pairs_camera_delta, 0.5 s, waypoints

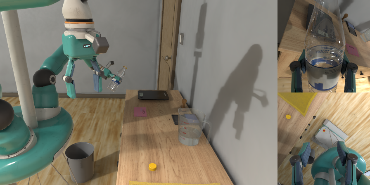R -133 -8 495, -2 93 36, -76 22 -62, 58. L -146 -92 1481, 86 49 -15, -5 -21 -98, 58. Camera 1356, 2 -93 -36

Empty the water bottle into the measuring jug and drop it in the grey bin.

R: position x=+0 y=+0 z=+0 | L: position x=-112 y=+56 z=+84 rotation rx=+11.2 ry=-4.8 rz=+1.2 grip=-3
